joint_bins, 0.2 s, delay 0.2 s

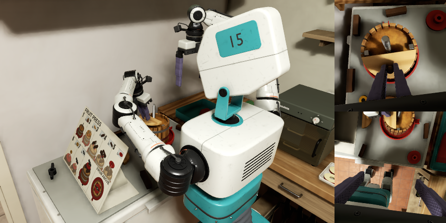R joints 156 22 -115 81 148 -106 53, 353 -119 475, 0 0 -100, 0 -100 0, 128. L joints 98 -3 -92 40 -70 79 -39, 601 -70 199, 5 -35 -94, -99 -15 1, 17. Torso joints 395. Base. Camera -335 629 861, 65 -59 -47, -66 -75 4

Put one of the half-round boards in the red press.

128 128 128 128 128 128 128 255 126 126 128 126 127 127 128 17 128 128 128 128
